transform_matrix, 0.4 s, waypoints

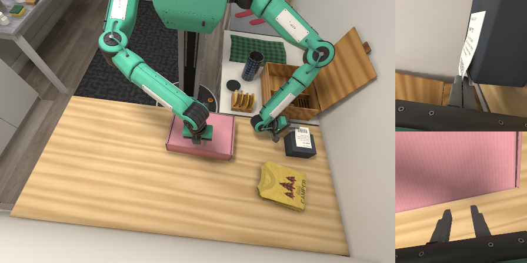R 678 136 162, 1 14 -99, 3 99 14, 34. L 485 626 82, -11 99 -12, 0 -12 -99, 0. Base. Camera 1003 113 888, -46 1 -89, -11 99 7
right matrix: -1.000 0.030 0.006 0.678 0.030 0.989 0.144 0.136 -0.001 0.144 -0.990 0.162; gripper: 0.034
left matrix: 0.994 0.002 -0.112 0.485 0.111 -0.121 0.986 0.626 -0.011 -0.993 -0.120 0.082; gripper: 0.000
base: 0.000 0.000 0.000

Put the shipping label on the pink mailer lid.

right matrix: -1.000 0.030 0.006 0.678 0.031 0.989 0.143 0.136 -0.002 0.143 -0.990 0.162
left matrix: 0.994 0.010 -0.110 0.485 0.110 -0.131 0.985 0.626 -0.004 -0.991 -0.131 0.092
